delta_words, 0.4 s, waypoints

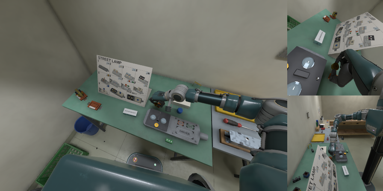R 86 592 335, -2 100 2, -87 -2 50, 10, tips 18 29 107, 18 63 108, 7 45 63, -10 43 56, -22 42 51. Base. Camera 1511, 0 82 57, 100 0 0

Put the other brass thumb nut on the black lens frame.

R right 15 up 18 near 31 ccw 16 close 10t500509496i502489495m500500500r500500500l501499500 B500500500
